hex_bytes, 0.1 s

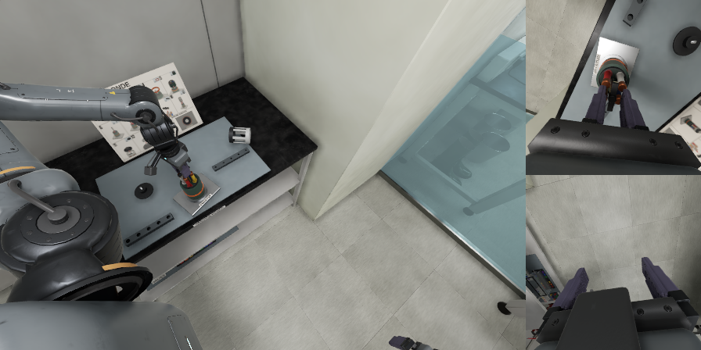R 414 786 -142, 0 100 0, 58 0 -82, 94. L -282 646 398, 1 100 0, -83 0 55, 26. Base. Head 55 59. Camera 1623, 0 86 51, 100 0 0

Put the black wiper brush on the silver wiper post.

8008008008008008000008028037F4800800800B73800800800800800
